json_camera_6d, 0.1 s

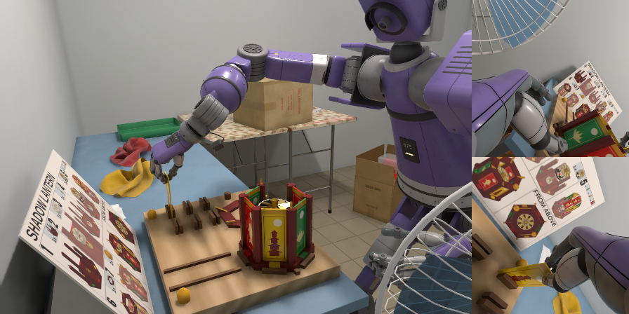R -187 54 927, -18 72 67, -91 13 -38, 0, tips 15 39 124, 23 53 125, 6 52 125, -10 40 61. L 272 163 633, -82 -7 56, 54 -40 74, 70, tips 15 -4 124, 21 -89 126, 4 -89 125, -12 -90 122. Base. Camera 486, -5 -95 -32
{"right": {"position": [-0.187, 0.054, 0.927], "rotation": [0.364, 0.683, -0.633, -0.914, 0.132, -0.383], "gripper": 0.000, "thumb": [0.015, 0.039, 0.124], "index": [0.023, 0.053, 0.125], "middle": [0.006, 0.052, 0.125], "ring": [-0.010, 0.040, 0.061]}, "left": {"position": [0.272, 0.163, 0.633], "rotation": [-0.174, -0.915, -0.364, 0.540, -0.398, 0.742], "gripper": 0.070, "thumb": [0.015, -0.004, 0.124], "index": [0.021, -0.089, 0.126], "middle": [0.004, -0.089, 0.125], "ring": [-0.012, -0.090, 0.122]}, "base": [0.000, 0.000, 0.000]}

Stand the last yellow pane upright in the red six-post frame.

{"right": {"position": [-0.187, 0.034, 0.919], "rotation": [0.367, 0.683, -0.632, -0.912, 0.132, -0.387], "gripper": 0.000, "thumb": [0.017, 0.054, 0.118], "index": [0.021, 0.045, 0.122], "middle": [0.006, 0.043, 0.121], "ring": [-0.010, 0.040, 0.059]}, "left": {"position": [0.272, 0.163, 0.633], "rotation": [-0.174, -0.915, -0.364, 0.540, -0.398, 0.742], "gripper": 0.070, "thumb": [0.015, -0.005, 0.124], "index": [0.021, -0.089, 0.126], "middle": [0.004, -0.089, 0.125], "ring": [-0.012, -0.090, 0.122]}, "base": [0.000, 0.000, 0.000]}
